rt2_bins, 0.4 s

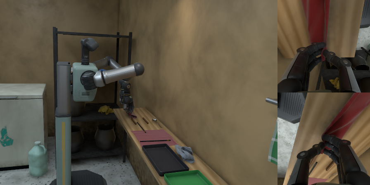R 427 -3 52, 13 0 -99, 84 53 11, 0, tips 0 -6 144, 23 5 145, 0 11 148, -23 2 145. L 446 203 53, 15 -1 -99, -97 21 -15, 0, tips 0 6 143, 23 -5 145, 0 -11 147, -23 -4 145. Base. Camera -91 -1903 691, 29 93 -23, 96 -29 6

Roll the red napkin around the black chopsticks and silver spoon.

0 117 128 116 127 122 137 255 128 128 128 128 128 128 128 128 128 128 128 128 119 128 119 129 124 123 255 128 128 128 128 128 128 128 128 128 128 128 128 128 128 128
